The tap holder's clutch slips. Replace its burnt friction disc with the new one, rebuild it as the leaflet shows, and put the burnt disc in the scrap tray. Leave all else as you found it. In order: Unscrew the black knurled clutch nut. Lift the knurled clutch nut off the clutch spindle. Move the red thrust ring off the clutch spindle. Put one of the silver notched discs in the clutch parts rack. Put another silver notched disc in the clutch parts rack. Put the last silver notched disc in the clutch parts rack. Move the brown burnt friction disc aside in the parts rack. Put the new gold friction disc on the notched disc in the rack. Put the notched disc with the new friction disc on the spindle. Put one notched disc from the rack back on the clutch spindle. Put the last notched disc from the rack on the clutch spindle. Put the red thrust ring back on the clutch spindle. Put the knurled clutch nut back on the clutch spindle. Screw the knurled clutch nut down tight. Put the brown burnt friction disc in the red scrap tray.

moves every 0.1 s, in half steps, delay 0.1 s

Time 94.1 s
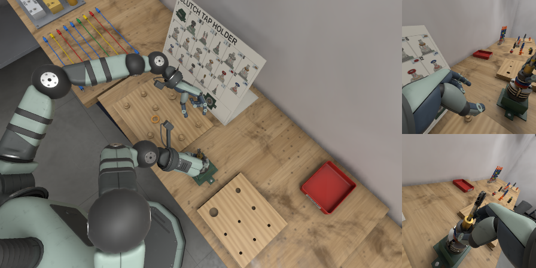C568 R496678303523588541589499454017t513519604i513560605m505537559r492534553e468593254 L491677344511571430401501486032t513491605i513430605m505463562r491466556e397630343

R507494494500390500500r500500498
R507494494500400500500m500500497r500500498
R505494497502412500500
R506492499501418498500t502520494m500500498r500500498
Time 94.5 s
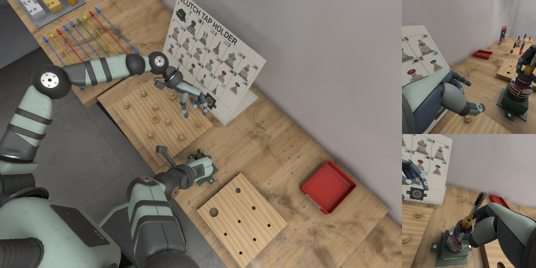C568 R496678303488589545597500526017t513519604i513560606m505537556r492534551e488588233 L491677344511571430401501486032t513491605i513430605m505463562r491466556e397630343

R506492501500420498500i502479493m500500498
R506492501500420500500
R507492503500414500500m500501498r500501498
R505494505500402500500
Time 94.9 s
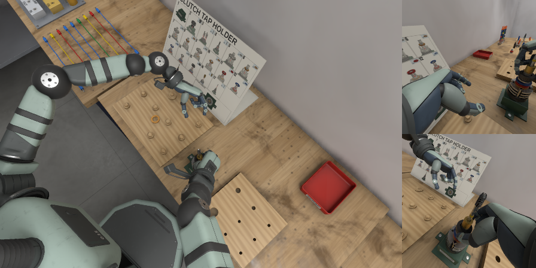C568 R496678302465589530566500575017t513519604i512560606m505537554r492534549e510602210 L491677344511571430401501486032t513491605i513430605m505463562r491466556e397630343

R504494507500390500500
R504496507500382500500
R500496508500384500500r500501499
R498496509498390500500
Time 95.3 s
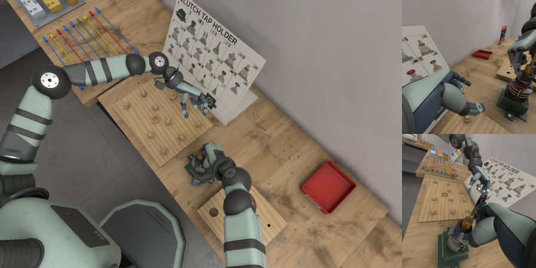C568 R497678303455589492482500598017t513519604i512560605m505538553r492535547e517612215 L491677344511571430401501486032t513491605i513430605m505463562r491466556e397630343

R497498505498402500500
R495500503498426500500
R494500501498450500500
R498500499500474500500
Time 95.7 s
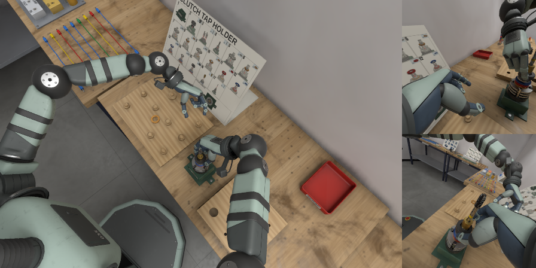C568 R497678304465589470435500576017t513519604i512559605m505538553r492536547e514613231 L491677344511571430401501486032t513491605i513430605m505463562r491466556e397630343

R499500496500492500500
hold
R498498499
hold
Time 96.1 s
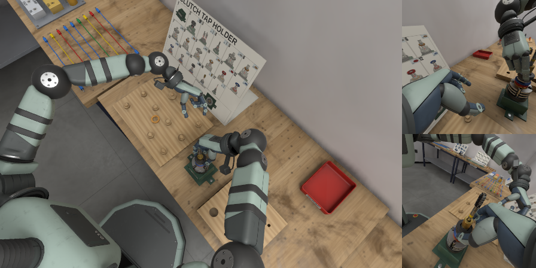C568 R497678303467589467429500571017t513519604i512560605m505538553r492536547e512613235 L491677344511571430401501486032t513491605i513430605m505463562r491466556e397629343

R498496499
R498494499
R498492499
hold
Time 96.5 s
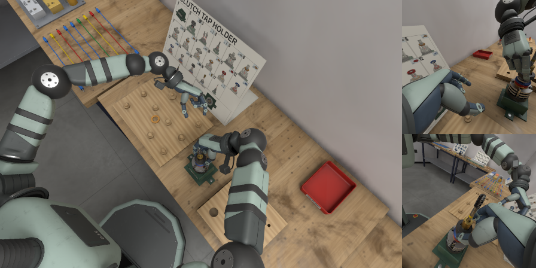C568 R497678303467589467430500571017t513519604i512559605m505538553r492536547e512613235 L491677344511571430401501486032t513491605i513430605m505463562r491466556e397630343

R500496498
hold
hold
R498490499501500498500
R496480499503500497500
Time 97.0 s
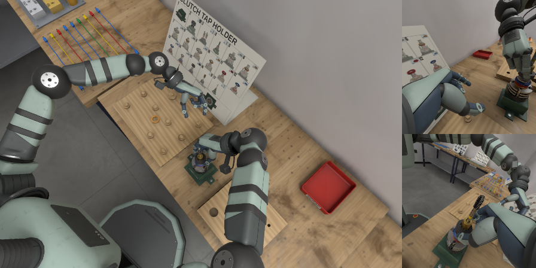C568 R497677303467589467430500571017t513519604i512559605m505538553r492536547e512613235 L491677344511571430401501486032t513491605i513430605m505463562r491466556e397630343

R496466499
R497454497500502500500
R500438498500510500500
R499426496500518500500
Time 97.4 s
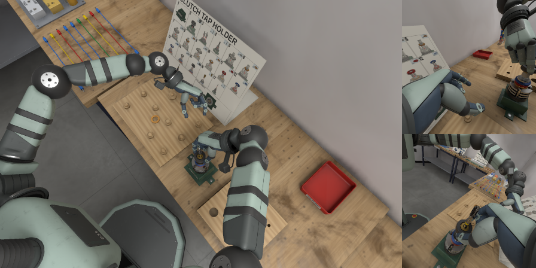C568 R497671304468589468430500571017t513519604i512559605m505538553r492536547e511610233 L491677344511571430401501486032t513491605i513430605m505463562r491466556e397630343

R499410496500526500500
R500402492500532500500 L497498495
R507418478500534500500 L498498482
R517444459500534500500 L500500467
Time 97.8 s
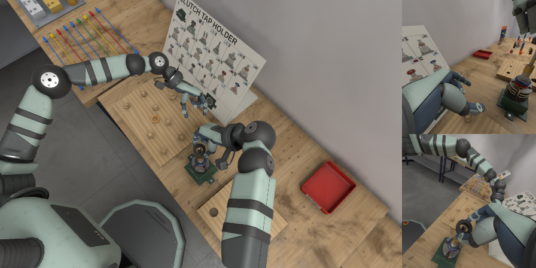C568 R497653303463589475444500583017t513519604i512559605m505538553r492536547e510604225 L491677344511571430401501486032t513491605i513430605m505463562r491466556e397629343

R527470440500536500500 L504502446
R534490426500536500500 L505502427500500498500
R535498420500536500500 L507504414
R533498420500536500500t500520494r500501500 L506508410
